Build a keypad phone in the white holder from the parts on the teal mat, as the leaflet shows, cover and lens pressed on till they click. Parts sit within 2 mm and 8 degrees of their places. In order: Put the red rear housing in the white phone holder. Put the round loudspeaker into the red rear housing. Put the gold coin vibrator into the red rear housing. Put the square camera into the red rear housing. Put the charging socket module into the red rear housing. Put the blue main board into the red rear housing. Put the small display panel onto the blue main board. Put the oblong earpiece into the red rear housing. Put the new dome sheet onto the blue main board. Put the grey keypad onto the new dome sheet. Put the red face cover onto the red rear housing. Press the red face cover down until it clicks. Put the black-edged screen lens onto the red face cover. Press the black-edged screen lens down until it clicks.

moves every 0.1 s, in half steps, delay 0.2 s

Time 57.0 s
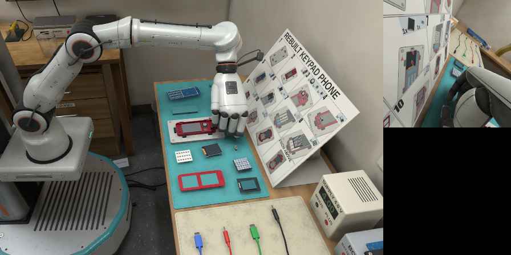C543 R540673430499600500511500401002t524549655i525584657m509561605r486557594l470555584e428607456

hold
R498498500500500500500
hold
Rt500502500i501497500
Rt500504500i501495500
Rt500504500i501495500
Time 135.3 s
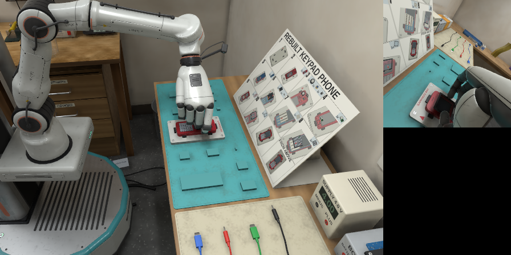C543 R514667431500600498516498401020t524538655i524596656m509562598r486558587l469557579e401591455

hold
R498500500
R500504500500504500500
R500510500502506500500
R500508502
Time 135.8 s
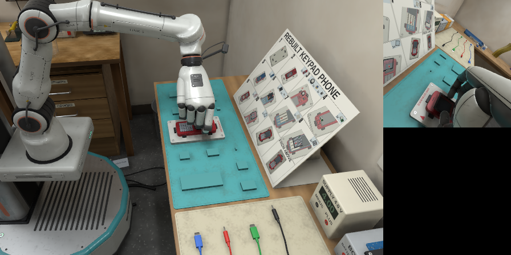C543 R514667431499600499517499401020t524538655i524596656m509562598r486558587l469557579e401591455

R500502500500502500500
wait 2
Ri500499500
Rt500501500
Rt500499500i500501500
Rt500498500
Rt500497500i500502500
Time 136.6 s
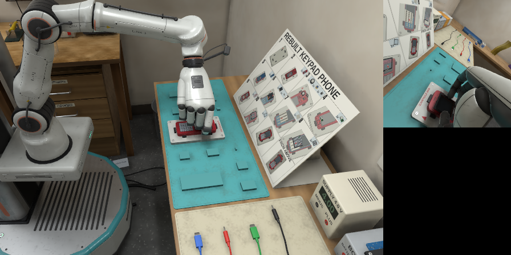C543 R515669432499600499513499401020t523538655i524596656m509562598r486558587l469557579e403592455

Rt500497500i500503500
Rt500497500i500504500
Ri499504500
Ri499501500m500500501r500500501l500500501
hold
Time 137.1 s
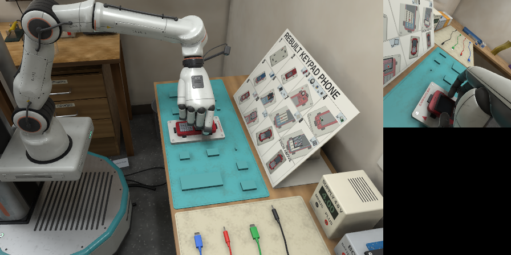C543 R515669432499600499514500401025t523534655i524599656m509562598r486558587l469557579e403592455

Ri500499500
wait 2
R496490499498498498500
R496482499496496497500
R496484499m500500503r500500502l501499502
R498494500498498500500m500500504r500500503l501500502
Rm500500504r500500503l500500502
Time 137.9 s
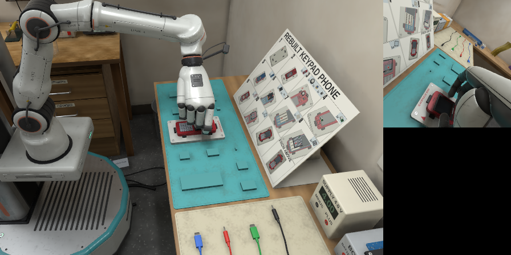C543 R515668432500600499515499401027t523533655i523600656m509562599r486558588l469557580e402591455

Ri500501501m500500503r500500503l500500502
Rt500505500i500498501m500500503r500499503l501499503
Rt501507500i501495500l501499502
Rr500500501
Ri501495500
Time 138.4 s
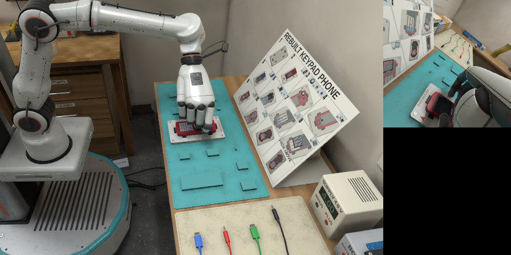C543 R515666432500600497516497401025t523534655i523600657m509562605r486557593l469556584e401591456

hold
Rt500498500i499500500
Rt500501499i500497499m500500498r500500499l501500499
Rt500499500i500499500m500500499r500500499l501500500
Rt500502499i500498499
Rt501506498i501494498m500500497r500501497l500501497
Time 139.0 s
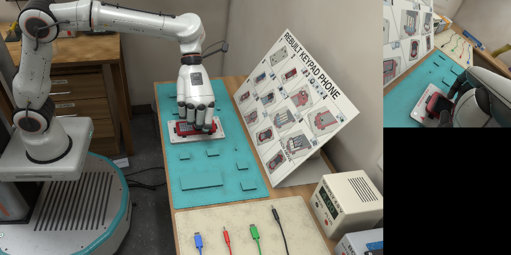C543 R515666432500600497516497401016t524540654i524592656m509562605r486557593l470555584e401591456

Rt500501500i500500501m500500501r500500501l500500501
Rt500499501i500502501l500500501
hold
hold
R498506500
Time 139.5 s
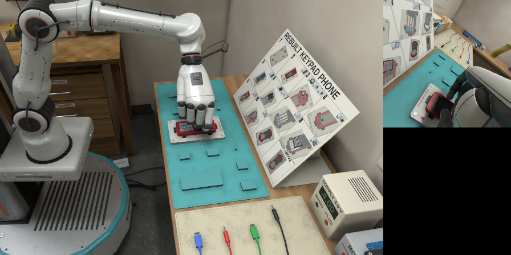C543 R515666432500600497516497401014t524541654i525592656m509561605r486557594l470556584e401591456

R498514500502500500500
R498516500
R498514498
R498518500
R498522500i499500501
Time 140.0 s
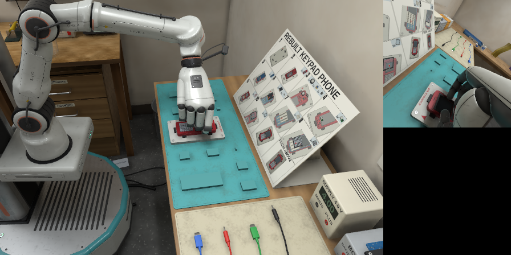C543 R515669432500600498516498401015t524541654i525592656m509562605r486557594l470556585e402591456

hold
Rt500501502i499501502
R498522502t501502501i500500501r500500499
Rt501504500i500498500m500500497r500500497l501500498
R498518500t501505500i500497500l501500497
R498506500t501503501i500498501r500500498
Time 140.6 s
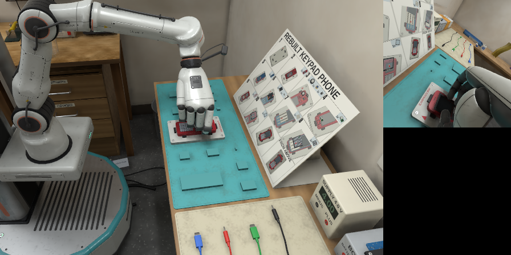C543 R515669431501600498516498401015t524540653i525592655m509562605r486557594l470556585e401591456

R496492497t501499502i500501502m500500501r500500501l500500501
R492480487t500496502i499503502m500500503r500500502l500500503
R484470469i499503501r500500502
R467476436502500500500
R453490408504500501500i500501500
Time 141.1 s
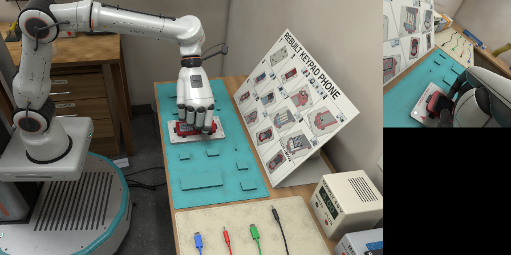C543 R514668431500600498516498401013t525542654i525592656m509561603r486557592l470556583e401591455

R453496408
R462496432
R477498462500500500500
hold
hold
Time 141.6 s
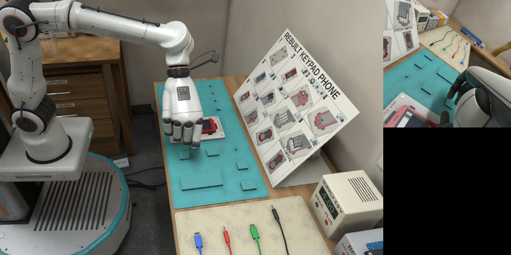C543 R505664413499600501516501401018t524538655i524594656m509561605r486557593l470556585e391588451

hold
R513500524498500502500t500502499i500499499
R525500552496498501500t500505499i500496499m500500498r500500498l500500498
R539504579t500502500i500499500m500501500r499500500l501500500
R543506589496498499500t500504499i500497499m500500498r500501499l501500498
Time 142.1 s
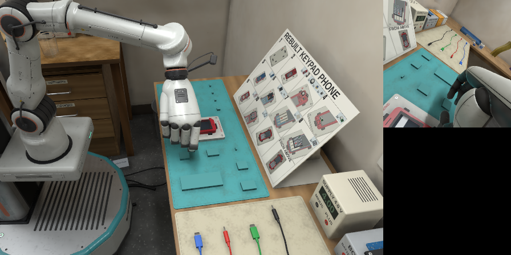C543 R504664411499600501516501401018t524539655i524594656m509561605r486557593l470556585e391588451

R537510576t501506498i501494498m500500495r500500496l501501496
R526510556498498500500t500499501i500500501m500500501r500500501l500500501
R512508526t500496501
hold
R498498498
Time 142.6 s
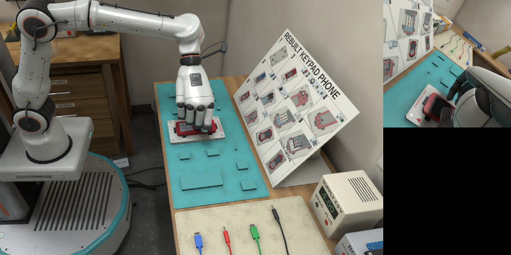C543 R514666431499600496518496402009t525545653i525589655m509561601r486557591l470556582e401591455

hold
hold
R496504497502500498500
R497508495
R496508497502502498500
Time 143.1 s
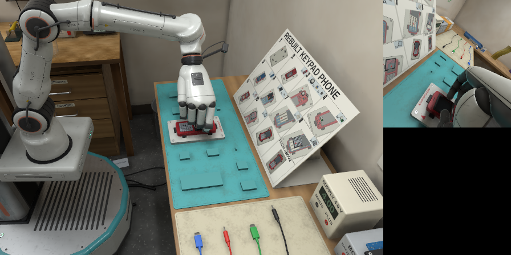C543 R515667432499600496518497402015t524541654i524592657m509562605r486557594l470556585e402591456

R498504500
R498502502502504500500
R500504502500508500500
R500506502500506500500
R498512502
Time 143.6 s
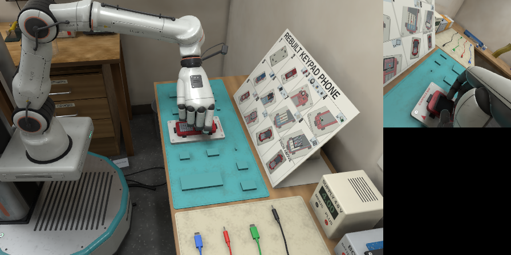C543 R515668432500600498516498401015t524541654i524592656m509562605r486557594l470556585e401591455

R498518500
R498522500t500500501
R498522502
hold
hold
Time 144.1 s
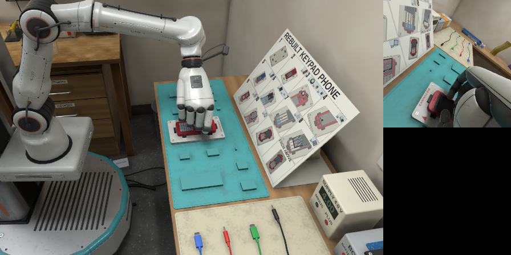C543 R515669432501600498514498401015t524541653i525592655m509562605r486557594l470556585e402591456

R498508502i499501502
R498496500
R498484500t500498501i500501501
R495474493t500498500i500501500
R483476467
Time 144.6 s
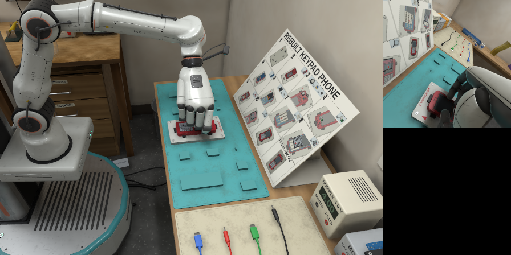C543 R515668432500600498514498401016t524541655i524593657m509562605r486557594l470556585e402591456

R468486441502498500500
R461494423504496501500
R457496419
R464496432502498500500
R473496448
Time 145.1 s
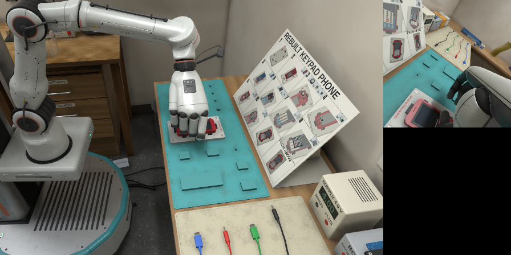C543 R509665421499600500515500401018t524539655i524594656m509562605r486557594l470556585e396589453

R486498472
R493500491498500500500
hold
hold
R494478497t500498500i500502500
